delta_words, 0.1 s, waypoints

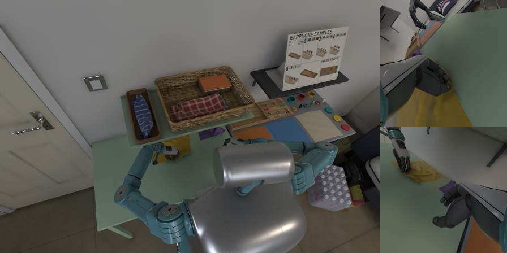R 291 999 538, -32 94 -13, -57 -7 82, 44, tips 15 17 124, 21 76 126, 4 77 125. L -47 1081 520, 2 100 1, -95 2 -30, 10, tips 15 -36 123, 21 -60 124, 4 -62 125. Base. Camera 1095, 5 81 58, 100 -6 0

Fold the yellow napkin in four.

R right 1 close 1t500500500i500500500m500500500 L down 4 tipaway 0 close 10t501491497i500505498m500502499 B500501500
